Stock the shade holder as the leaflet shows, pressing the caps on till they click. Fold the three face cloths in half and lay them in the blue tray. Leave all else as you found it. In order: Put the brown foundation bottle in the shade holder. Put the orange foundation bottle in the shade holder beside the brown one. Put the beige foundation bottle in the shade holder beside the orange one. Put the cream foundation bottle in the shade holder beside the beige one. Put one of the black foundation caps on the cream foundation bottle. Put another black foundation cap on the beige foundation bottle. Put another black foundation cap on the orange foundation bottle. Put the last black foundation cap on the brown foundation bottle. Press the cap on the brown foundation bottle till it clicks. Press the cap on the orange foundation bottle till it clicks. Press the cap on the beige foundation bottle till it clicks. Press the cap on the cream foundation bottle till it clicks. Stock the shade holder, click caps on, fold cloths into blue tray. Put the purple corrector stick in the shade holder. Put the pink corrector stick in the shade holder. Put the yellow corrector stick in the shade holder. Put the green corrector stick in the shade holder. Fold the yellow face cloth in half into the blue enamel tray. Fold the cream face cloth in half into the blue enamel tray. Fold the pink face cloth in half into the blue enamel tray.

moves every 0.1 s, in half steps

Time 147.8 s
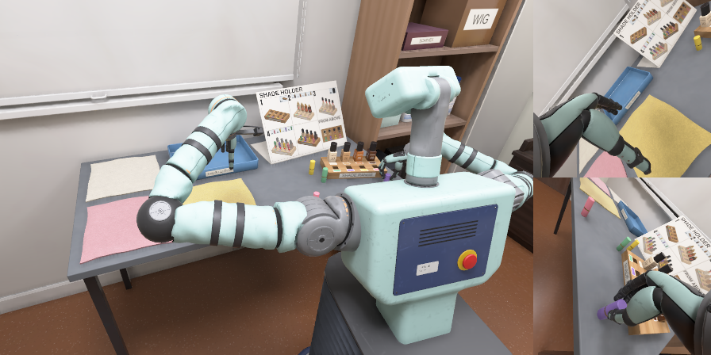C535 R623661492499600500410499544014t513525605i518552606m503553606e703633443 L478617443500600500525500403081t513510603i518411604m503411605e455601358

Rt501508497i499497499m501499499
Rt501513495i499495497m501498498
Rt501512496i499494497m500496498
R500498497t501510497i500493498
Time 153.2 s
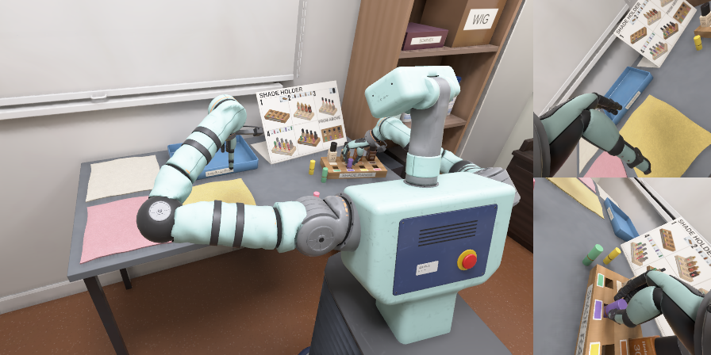C535 R591658513496600504410495544015t513525605i518553605m503554605e673638465 L478617443500600500525500403081t513510603i518411604m503411605e455601358

Rt500498500i500503500m500503500
Rt500498500i500503500m500503500
Rt500491500i500508500m500508500
Rt500490500i500509500m500508500
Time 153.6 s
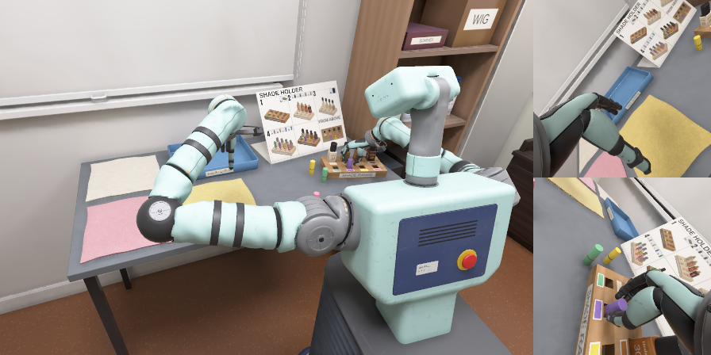C535 R591659513496600504410495544027t513520605i518559605m503561605e673638465 L478617444500600500525500403081t513510603i518411604m503411605e455601358

hold
hold
hold
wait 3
R504484498
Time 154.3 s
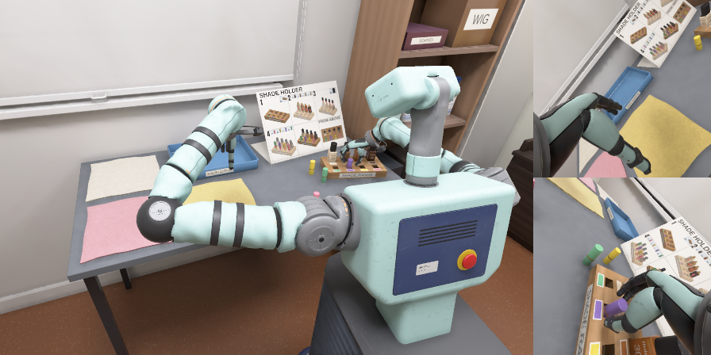C535 R591659513496600504410495544037t513515605i518564605m503565605e673638465 L478617443500600500525500403081t513510603i518411604m503411605e455601358

R503468497
R500456497
R497450495
R485458477500502500500
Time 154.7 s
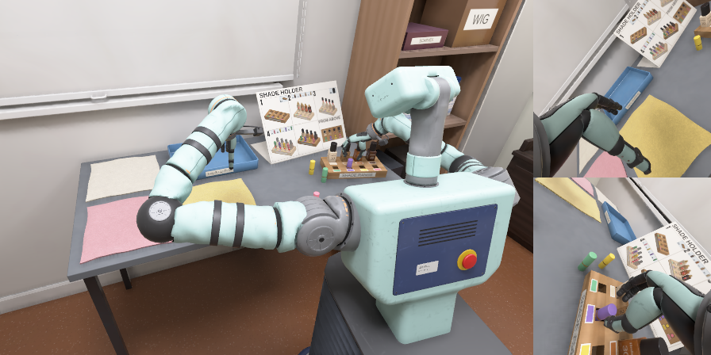C535 R591650513496600504410495544037t513515605i518564605m503565605e673633467 L478617443500600500525500403081t513510603i518411604m503411605e455601358

R469470459500506500500
R458484444498506499500e478498510
R450494435497506500500e471504510
R446498431497508500500e467502511
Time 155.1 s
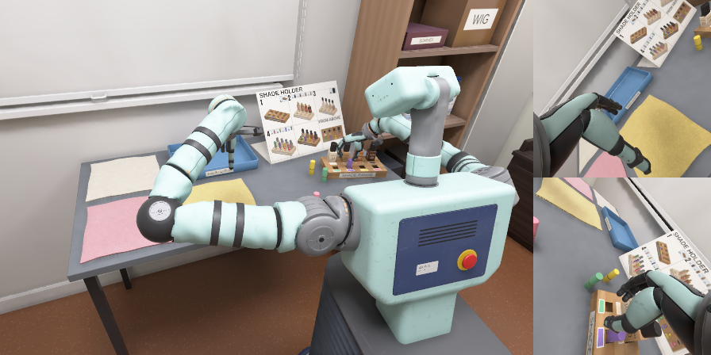C535 R582647501497600504412496548037t513515605i518564605m503565605e670631469 L478617443500600500525500403081t513510603i518411604m503411605e455601358

R447500429498508499500e463500513
R446500428498506499500e456500515
R446500428497506500500
R447500429497506500500
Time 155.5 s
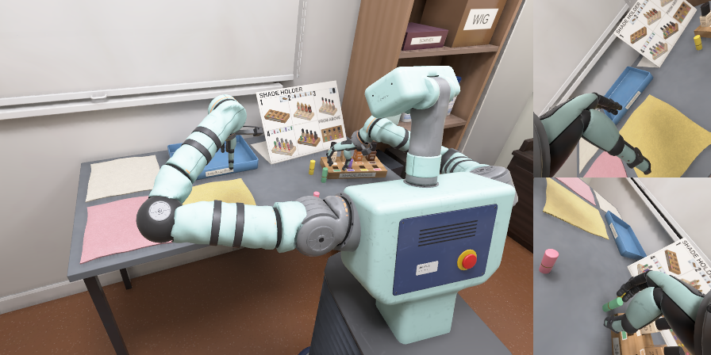C535 R570648485498600503415497553037t513515605i518564605m503565605e660631472 L478617443500600500525500403081t513510603i518411604m503411605e455601358

R449498431498506499500
R447498429498508499500
R447500429497508500500
R450502432497506500500
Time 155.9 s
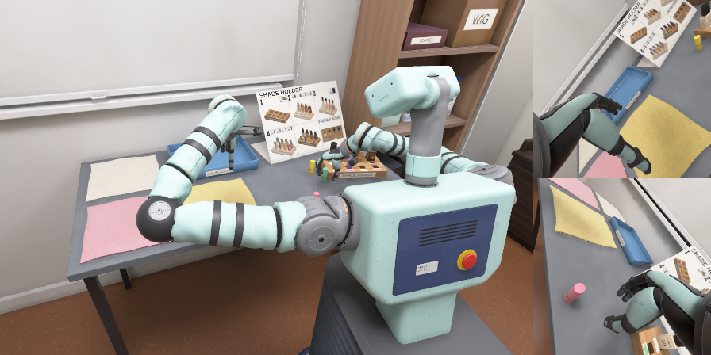C535 R560648472499600502418499557037t513515605i518564605m503565605e646627475 L478617443500600500525500403081t513510603i518411604m503411605e455601358

R457506440498506499500e435500500
R469520456
R480536470499502502500
R492540485
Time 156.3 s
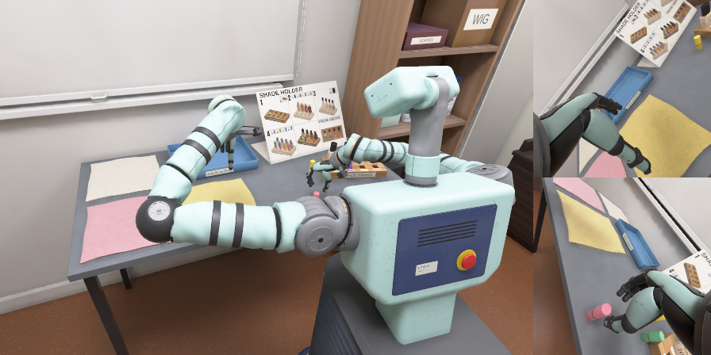C535 R550654460500600501420500561037t513514605i518564605m503565605e635630474 L478617443500600500525500403081t513510603i518411604m503411605e455601358

R500536497
R503528500
R503520497
R503510497
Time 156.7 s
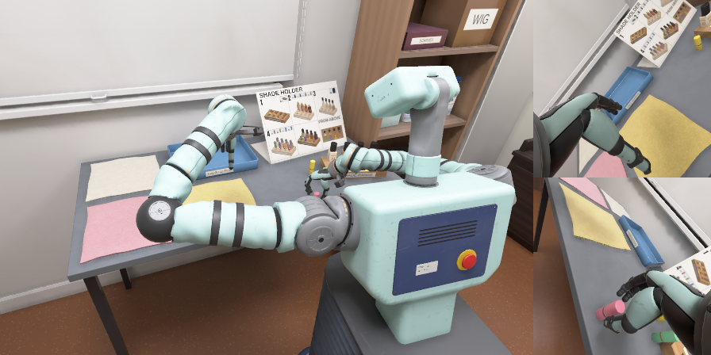C535 R550660459500600500421500561037t513514605i518564605m503565605e636635472 L478617444500600500525500403081t513510603i518411604m503411605e455601358

hold
hold
hold
Rt500506500i499495500m500495500
hold
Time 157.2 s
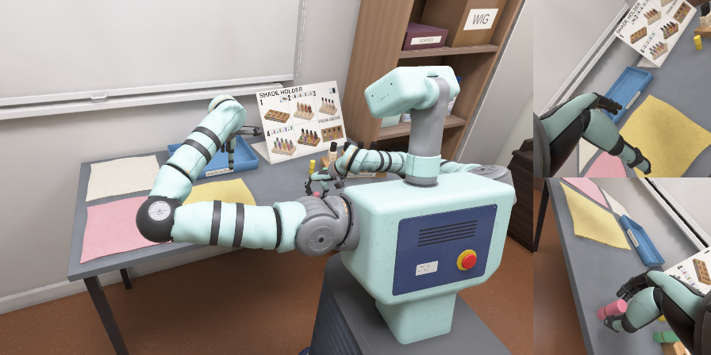C535 R550661459500600500420499561032t513517605i518562605m503562605e636636472 L478617443500600500525500403081t513510603i518411604m503411605e455601358

Rt500506500i500495500m500495500
Rt500505500i500495500m500495500
Rt500505500i500495500m500495500
Rt500505500i500495500m500495500
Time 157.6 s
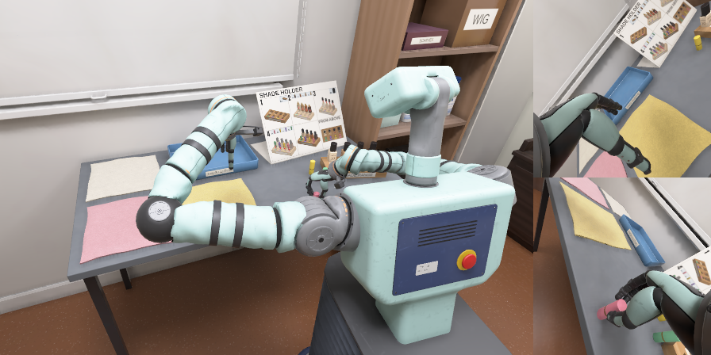C535 R550661459500600500420499561021t513523605i518556605m503557605e636636472 L478617443500600500525500403081t513510603i518411604m503411605e455601358

Rt500504500i500495500m500495500
Rt500505500i500495500m500495500
Rt499500500i500499500m500494500
Rt500504499i500498499m500499499
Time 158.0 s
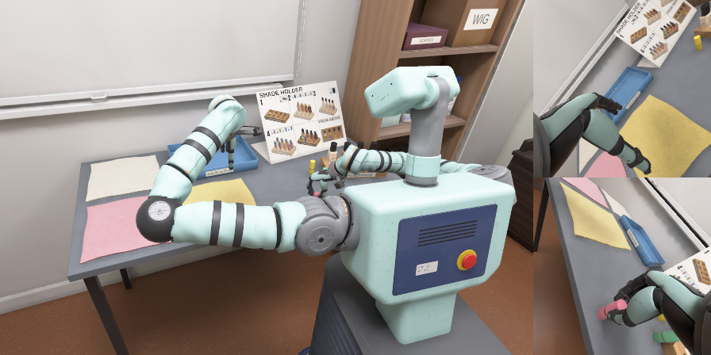C535 R550661459500600500420499561015t513524605i518552606m503551606e636635472 L478617443500600500525500403081t513510603i518411604m503411605e455601358

Rt500509497i500496498m500499498
Rt501511497i500495499
Rt500509497m500498499
R501496498m501496499
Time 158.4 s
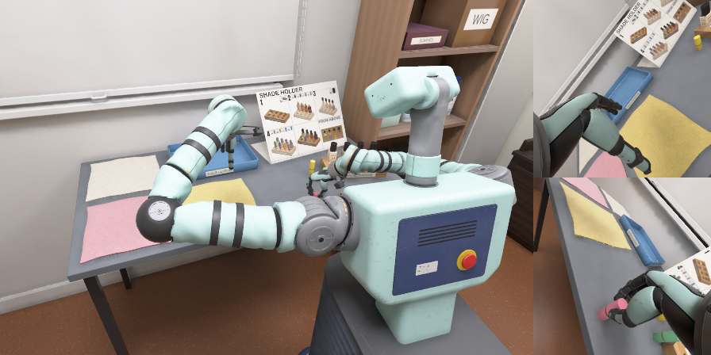C535 R550661459500600500420499561013t513527604i518552606m503553605e636636472 L478617443500600500525500403081t513510603i518411604m503411605e455601358

Ri499494498
Rt501507498
hold
R501490498
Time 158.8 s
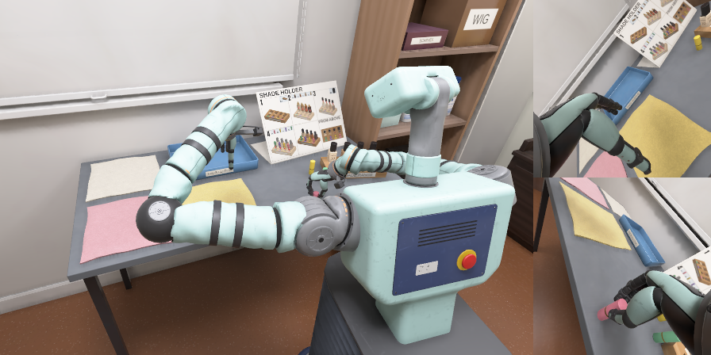C535 R550661459500600500420499561013t513526604i518551605m504553605e636635472 L478617443500600500525500403081t513510603i518411604m503411605e455601358

R501480498t501509498
R504470498
R503460500
R504452501t501510497
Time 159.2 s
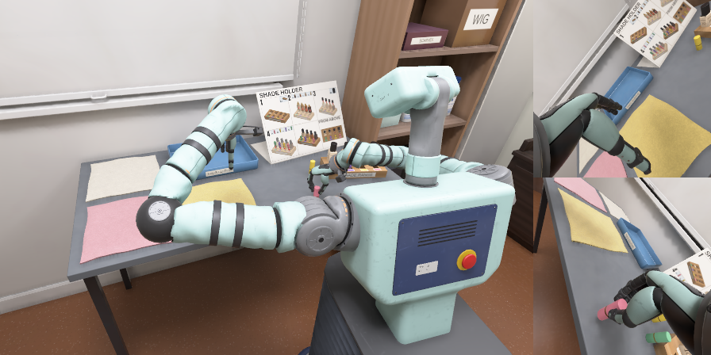C535 R550654459500600501420499561013t513526605i518551605m504553605e635631473 L478617443500600500525500403081t513510603i518411604m503411605e455601358

R507446504
R520450514
R539462528500498500500i500494498
R553478539498494499500t501510497e558506499
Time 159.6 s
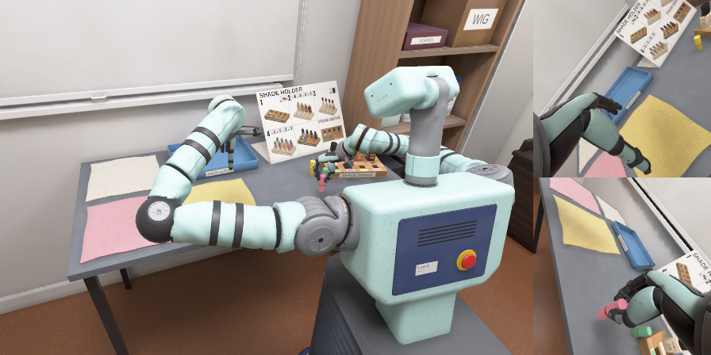C535 R556645464500600500420499560013t513526604i518552605m504553605e640624476 L478617443500600500525500403081t513510603i518411604m503411605e455601358

R559492545t501511497i500493498m500496498
R559498545500496500500
R559498545500496500500
R559498545501496498500
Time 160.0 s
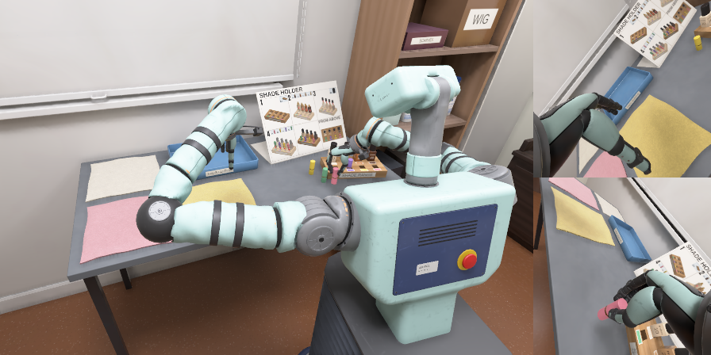C535 R567645473500600500418500557012t513527604i518551605m504553605e655627474 L478617443500600500525500403081t513510603i518411604m503411605e455601358

R561500546501496498500
R561500546500496500500e556516480
R559498545500494500500e552516479
R558498546e548510480
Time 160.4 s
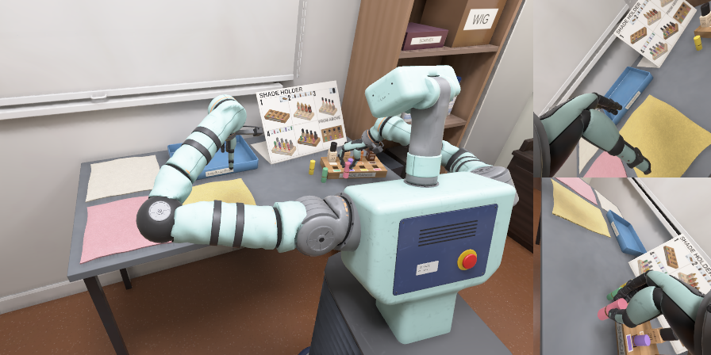C535 R581645485500600500415500553012t513527604i518551605m504553605e668629470 L478617443500600500525500403081t513510603i518411604m503411605e455601358

R559498547500496500500
R561498546500496500500
R559498545501496498500
R559498545501496498500
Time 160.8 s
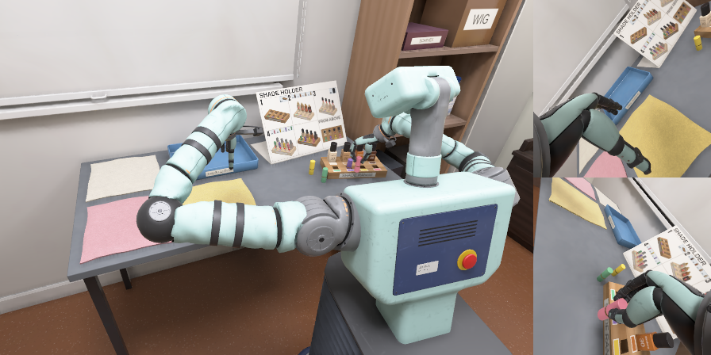C535 R594645496500600500414500550012t513527604i518551605m504553605e679629465 L478617443500600500525500403081t513510603i518411604m503411605e455601358

R559498545500496500500
R558498546500496500500e521506484
R558500546501496498500e516506487
R558500543501496498500e515502489
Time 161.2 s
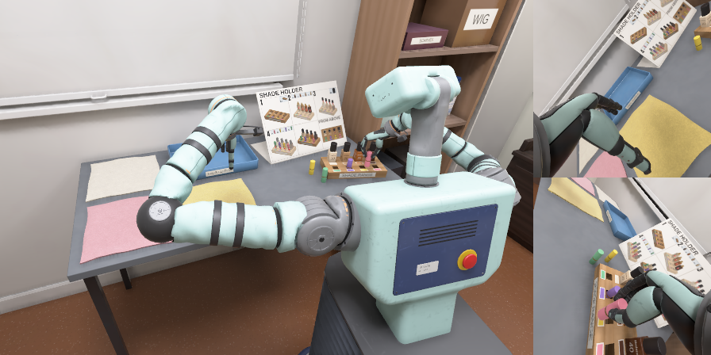C535 R607646507500600500412500547012t513527604i518551605m504553605e685630462 L478617444500600500525500403081t513510603i518411604m503411605e455601358

R553498539500496500500e511500493
R548498536500496500500e507500495
R542500530501496498500
R532506524
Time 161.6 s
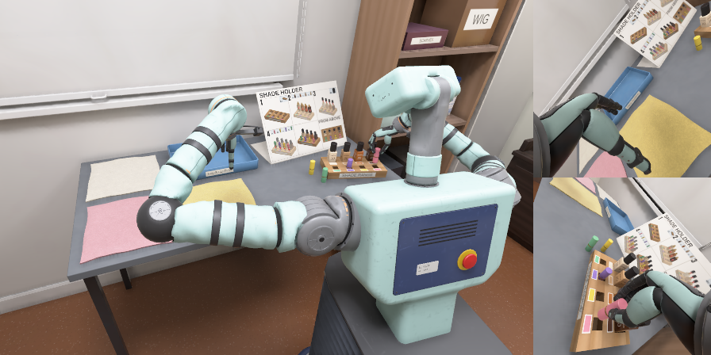C535 R617646515500600500410500544012t513527604i518551605m504553605e687630460 L478617444500600500525500403081t513510603i518411604m503411605e455601358

R520516514
R510520506
R504516501t502511497
R501510498
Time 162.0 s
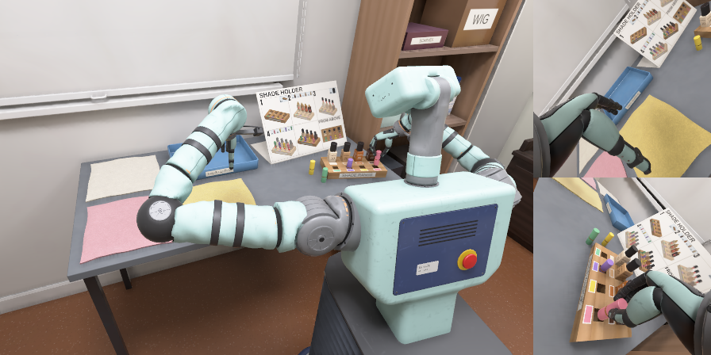C535 R619651517500600500410500544012t514527604i518551605m504553605e688632459 L478617444500600500525500403081t513510603i518411604m503411605e455601358

hold
hold
hold
R501500498497500503500
R504504498496500505500
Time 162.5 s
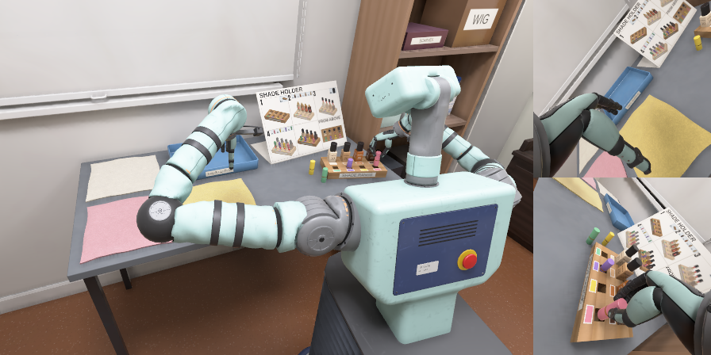C535 R619651517500600500410500545012t514527604i518551605m504553605e688632459 L478617444500600500525500403081t513510603i518411604m503411605e455601358

R504506498499500504500
R501504498
hold
hold
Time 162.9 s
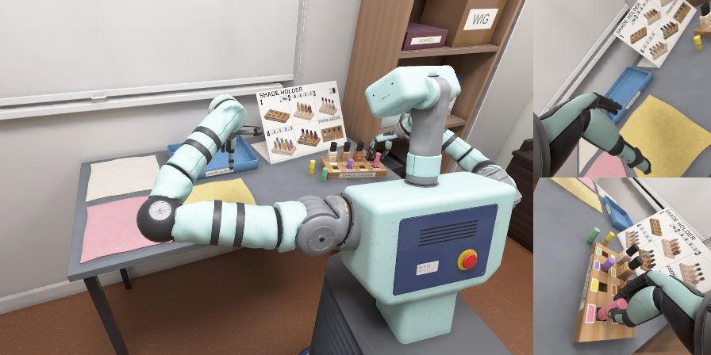C535 R619653517498600498410499545012t514527604i518551605m504553605e688634458 L478617444500600500525500403081t513510603i518411604m503411605e455601358

R501498498
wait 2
R500498497
R500500497
R501504498
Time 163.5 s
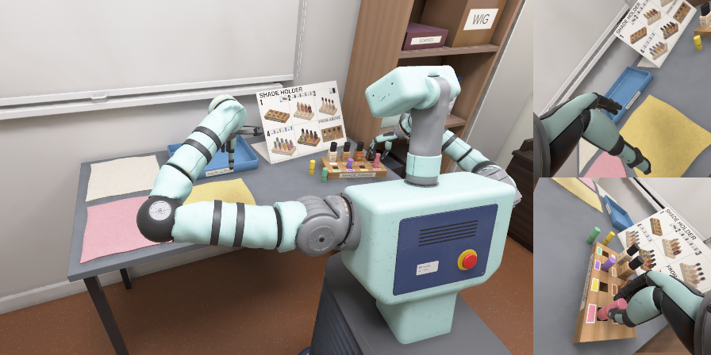C535 R619653517498600498410499545012t514527604i518551605m504553605e688634458 L478617444500600500525500403081t513510603i518411604m503411605e455601358

R501506498
R501508498
R501510498
R501510498
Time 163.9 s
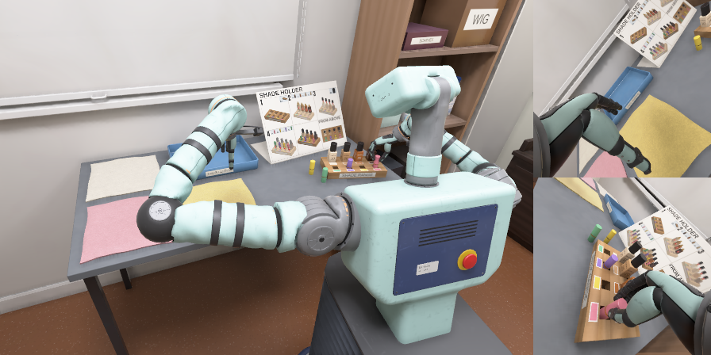C535 R619656517498600498410498545012t514527604i518551605m504553605e688635457 L478617444500600500525500403081t513510603i518411604m503411605e455601358

R500510497
R501510498
R501506498
R501502498
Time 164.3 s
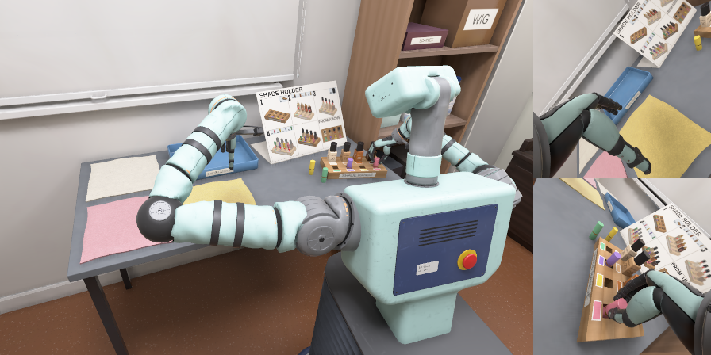C535 R619659517498600498411499545012t514527604i518551605m504553605e688637457 L478617444500600500525500403081t513510603i518411604m503411605e455601358

hold
hold
Rt501508498i499494498m500497499
R501498498t500503500i500498500m500499500
Rt500499500i500501500m500501500
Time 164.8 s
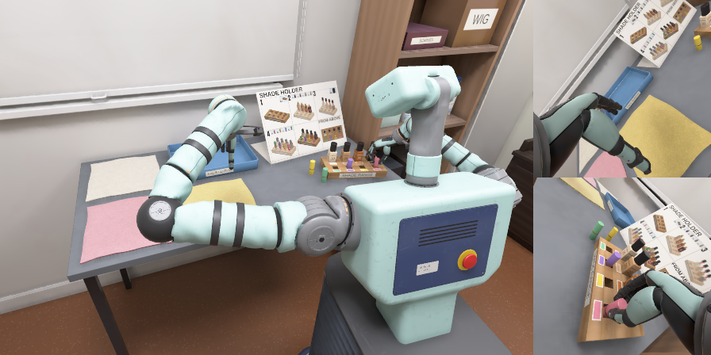C535 R619659517498600498410498545013t514526605i518552605m503553605e688637457 L478617443500600500525500403081t513510603i518411604m503411605e455601358

Rt500499500i500501500m500502500
Rt500499500i500502500m500502500
Rt500498500i500503500m500503500
R500498497t500495500i500506500m500505500
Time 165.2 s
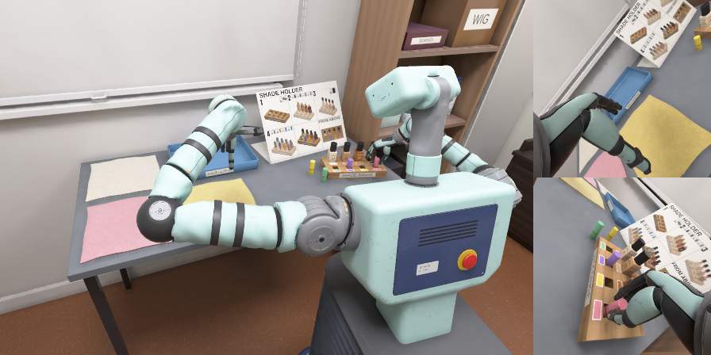C535 R619659517498600498410499545017t514524605i518554606m503555605e688637457 L478617444500600500525500403081t513510603i518411604m503411605e455601358

Rt500490500i500511500m500510500
Rt499491500m500508500
Ri499505500
hold
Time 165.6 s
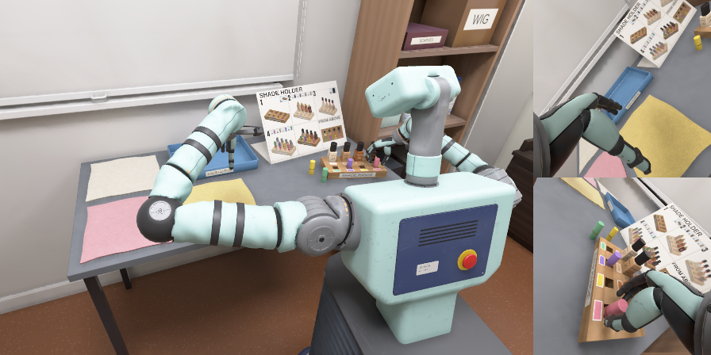C535 R619659517498600498410499545036t513515605i518564606m503564605e688637456 L478617443500600500525500403081t513510603i518411604m503411605e455601358

hold
hold
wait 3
R501484498
R501470498
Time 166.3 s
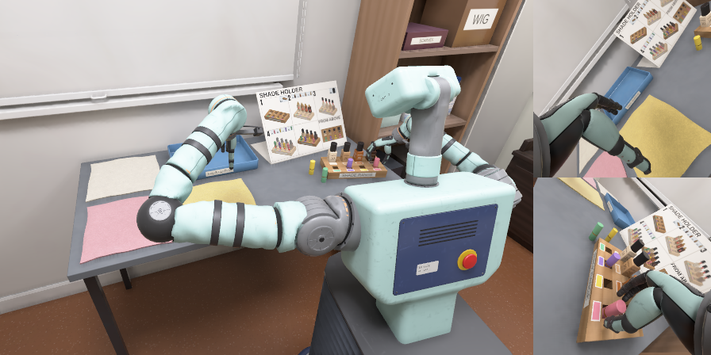C535 R619657517498600498410498545037t513514605i518564606m503565605e688636457 L478617444500600500525500403081t513510603i518411604m503411605e455601358

R501460498
R500454497
R490448497
R474450497
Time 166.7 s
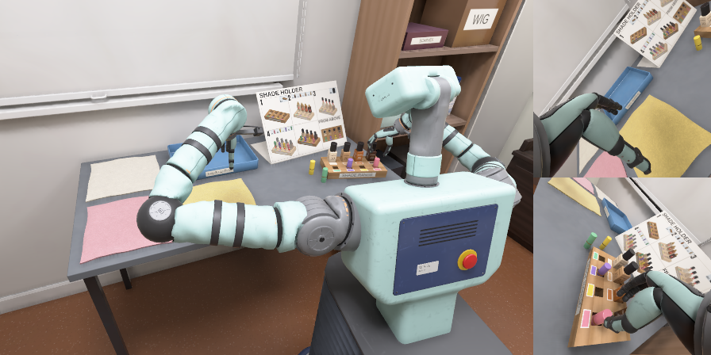C535 R617647516498600499411499545037t513514605i518564606m503565605e688631459 L478617443500600500525500403081t513510603i518411604m503411605e455601358

R451468496e463492529
R430486493500502500500e450504531
R420496493e445506532
R417498493e440506531
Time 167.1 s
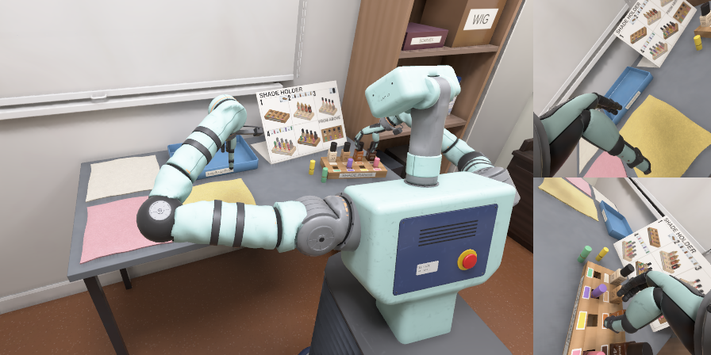C535 R601645515498600498411499545037t513514605i518564606m503565605e678630465 L478617444500600500525500403081t513510603i518411604m503411605e455601358

R417498493501502498500e439504529
R418498491
R418498491
R417496493502502501500
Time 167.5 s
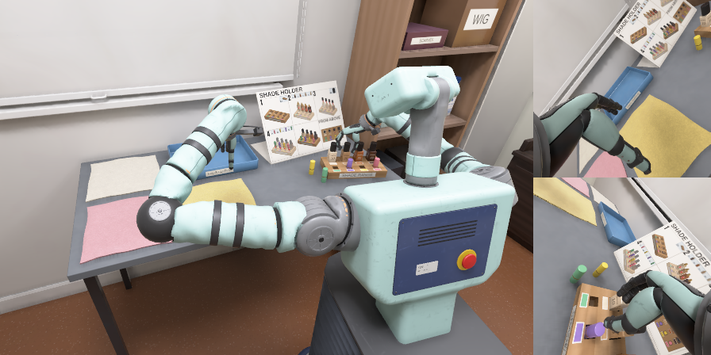C535 R583645514500600498411500546037t513514605i518564606m503565605e665629471 L478617444500600500525500403081t513510603i518411604m503411605e455601358

R417498493
R418498491502502501500
R420498493503502500500
R423500492
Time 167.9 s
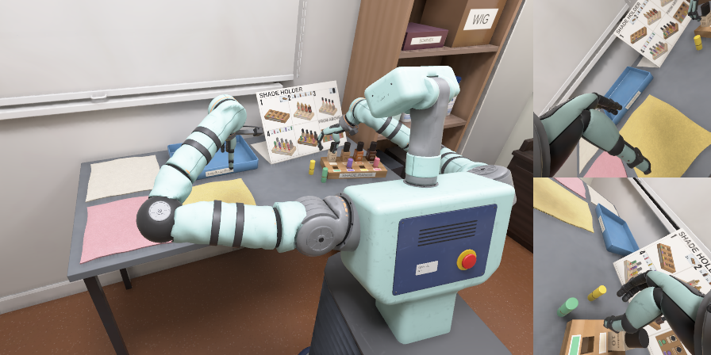C535 R566645513500600499412501548037t513514605i518564606m503565605e649628475 L478617444500600500525500403081t513510603i518411604m503411605e455601358

R430512493502502501500
R444524495
R470536495
R491546498
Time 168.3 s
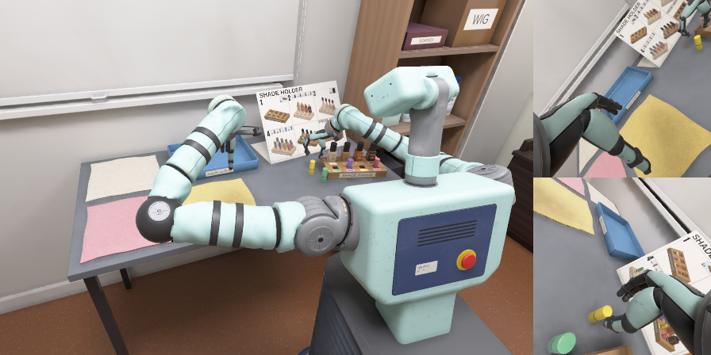C535 R553652512500600499412500548037t513514605i518564606m503565605e639629474 L478617443500600500525500403081t513510603i518411604m503411605e455601358

R501544498
R503536497
R503526497
R501516498
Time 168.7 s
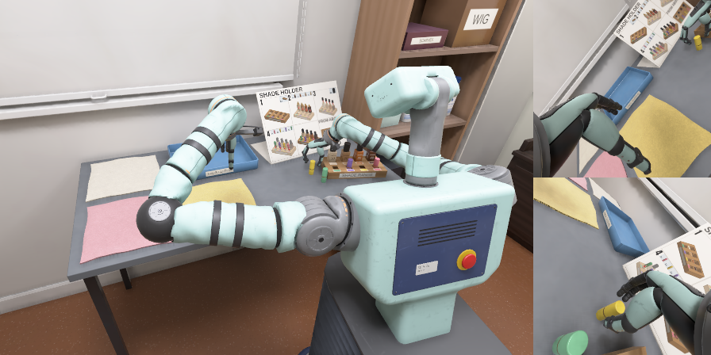C535 R553660512500600499412500548037t513514605i518564606m503565605e639635473 L478617443500600500525500403081t513510603i518411604m503411605e455601358

R501508498
hold
R504496498
hold
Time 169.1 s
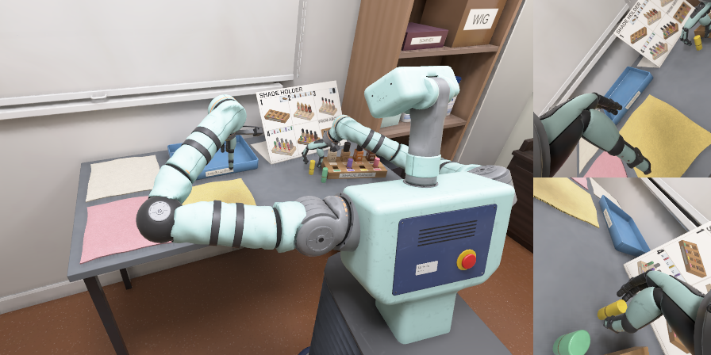C535 R553661512500600500412500548037t513514605i518564606m503565605e639635472 L478617443500600500525500403081t513510603i518411604m503411605e455601358

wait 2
R503498500t500508500i500494500m500495500
R504498501
Rt500508500i500493500m500495500
Rt500506500i500493500m500495500
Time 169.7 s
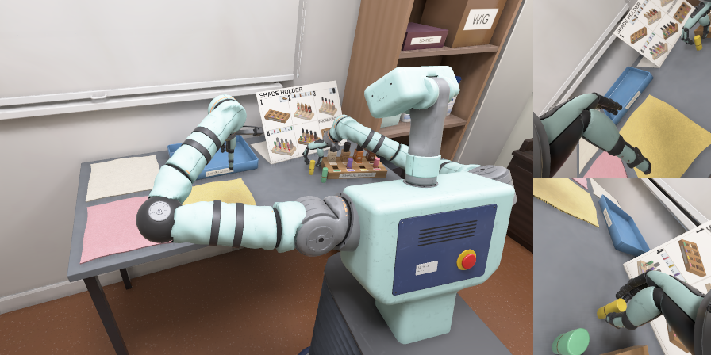C535 R554661512500600499412500548026t513520605i517559606m503560605e640635472 L478617443500600500525500403081t513510603i518411604m503411605e455601358

Rt500505500i500493500m500495500
Rt500506499i500493499m500495500
Rm500495500
Rt500501499i500499499m500495500
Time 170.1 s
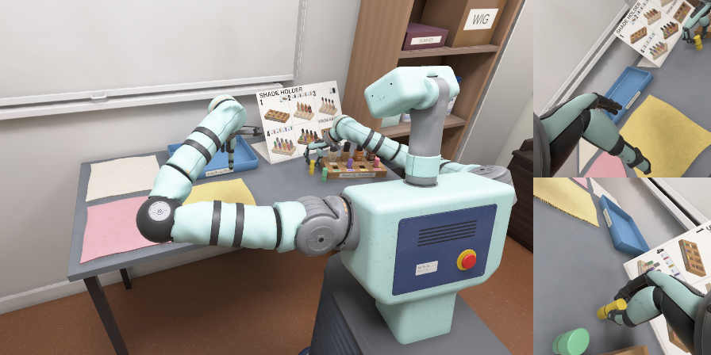C535 R554661512500600500412500548015t513525605i518553606m503555605e640635472 L478617443500600500525500403081t513510603i518411604m503411605e455601358

Rm500495500
Rt500504499i500497499m500500499
Rt501509498i500495499m500500499
Rt501511498i500494499m500499499
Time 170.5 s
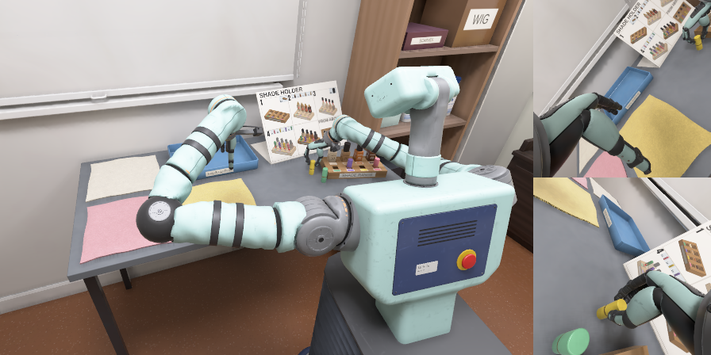C535 R554661512500600500412500548014t513525605i518552605m503553605e640635472 L478617443500600500525500403081t513510603i518411604m503411605e455601358

Rt501509498
Ri499493498m500497499
R503494500
R503484500
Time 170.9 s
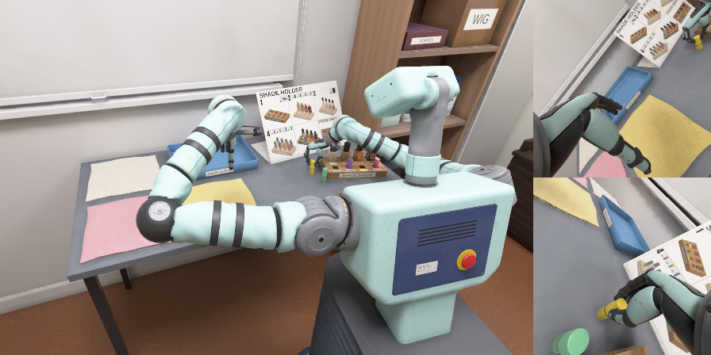C535 R554661512500600499412500548013t513526605i518552606m503553605e639635472 L478617443500600500525500403081t513510603i518411604m503411605e455601358

R503472497t501509498
R503460497t501509497
R501452498
R501444498
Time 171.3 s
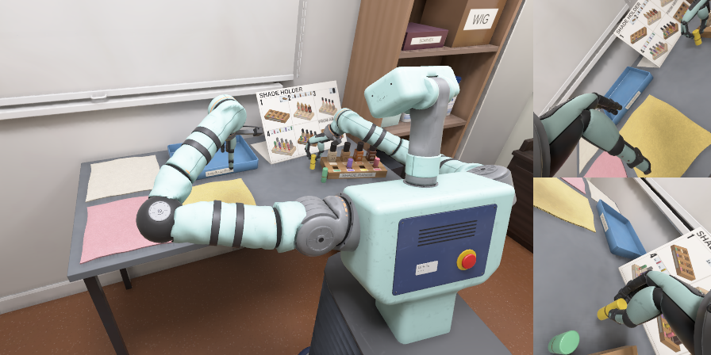C535 R554655512500600500412500548013t513526605i517552606m503552605e639631474 L478617443500600500525500403081t513510603i518411604m503411605e455601358

R507438498i500492498e489472507
R524438499t500510498
R543446499
R562468500500498500500
